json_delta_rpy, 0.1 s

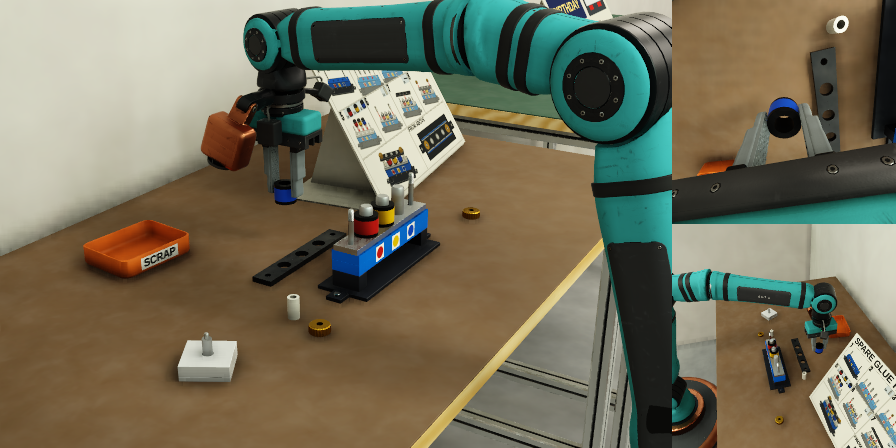R 694 -345 86, -1 0 -100, -97 24 1, 33. Camera 205 878 573, 29 -87 -39, -95 -31 -1

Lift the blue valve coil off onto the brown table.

{"arm": {"position": {"x": 0.5, "y": 0.2, "z": -11.9}, "grip": 0.01}}
